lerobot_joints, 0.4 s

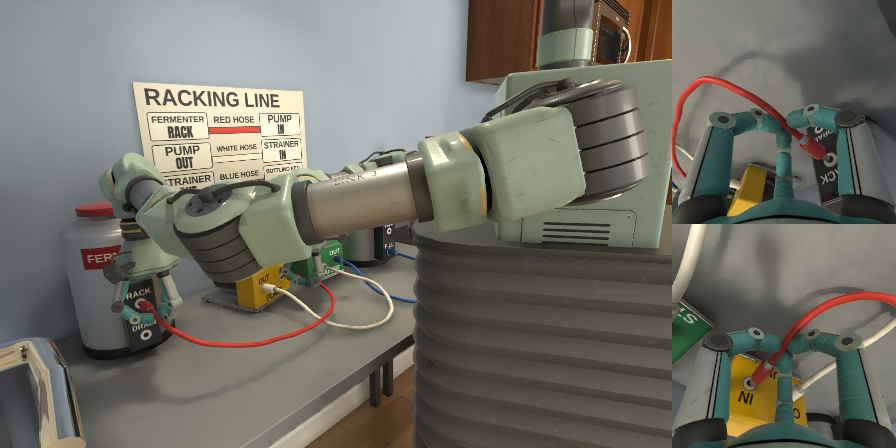R joints 74 31 -84 98 -139 108 126, 504 -141 51, 1 0 -100, 8 100 0, 8, tips 0 -12 131, 9 8 131, -9 6 131. L joints 75 17 -60 53 110 -131 -56, 634 194 109, -5 3 -100, 68 74 -1, 5, tips 0 12 132, 5 -8 130, -9 -5 131. Torso joints 306. Base. Camera 140 642 410, 33 -91 -24, -94 -33 -4
{"right_j1.pos": 73.7, "right_j2.pos": 31.4, "right_j3.pos": -84.0, "right_j4.pos": 97.6, "right_j5.pos": -139.2, "right_j6.pos": 108.0, "right_j7.pos": 125.5, "right_grip.pos": 5, "right_thumb_x.pos": 0.0, "right_thumb_y.pos": -12.3, "right_thumb_z.pos": 131.3, "right_index_x.pos": 9.4, "right_index_y.pos": 7.6, "right_index_z.pos": 130.9, "right_middle_x.pos": -8.8, "right_middle_y.pos": 6.4, "right_middle_z.pos": 130.8, "left_j1.pos": 74.7, "left_j2.pos": 17.0, "left_j3.pos": -59.7, "left_j4.pos": 53.1, "left_j5.pos": 109.8, "left_j6.pos": -131.0, "left_j7.pos": -55.5, "left_grip.pos": 4, "left_thumb_x.pos": 0.0, "left_thumb_y.pos": 11.9, "left_thumb_z.pos": 131.6, "left_index_x.pos": 5.4, "left_index_y.pos": -8.4, "left_index_z.pos": 130.2, "left_middle_x.pos": -8.7, "left_middle_y.pos": -5.3, "left_middle_z.pos": 131.1, "t1.pos": 305.8, "forward.pos": 0.0, "left.pos": 0.0, "turn_left.pos": 0.0}

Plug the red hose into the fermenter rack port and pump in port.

{"right_j1.pos": 73.2, "right_j2.pos": 31.5, "right_j3.pos": -84.1, "right_j4.pos": 97.1, "right_j5.pos": -140.2, "right_j6.pos": 106.8, "right_j7.pos": 125.6, "right_grip.pos": 0, "right_thumb_x.pos": 0.0, "right_thumb_y.pos": 0.0, "right_thumb_z.pos": 122.6, "right_index_x.pos": -5.3, "right_index_y.pos": -2.9, "right_index_z.pos": 117.5, "right_middle_x.pos": 4.6, "right_middle_y.pos": -3.4, "right_middle_z.pos": 118.2, "left_j1.pos": 74.9, "left_j2.pos": 15.2, "left_j3.pos": -58.7, "left_j4.pos": 49.2, "left_j5.pos": 106.8, "left_j6.pos": -128.9, "left_j7.pos": -60.2, "left_grip.pos": 0, "left_thumb_x.pos": 0.0, "left_thumb_y.pos": -0.9, "left_thumb_z.pos": 122.9, "left_index_x.pos": -5.2, "left_index_y.pos": 3.5, "left_index_z.pos": 119.3, "left_middle_x.pos": 6.1, "left_middle_y.pos": 3.8, "left_middle_z.pos": 118.1, "t1.pos": 305.8, "forward.pos": 0.0, "left.pos": 0.0, "turn_left.pos": 0.0}
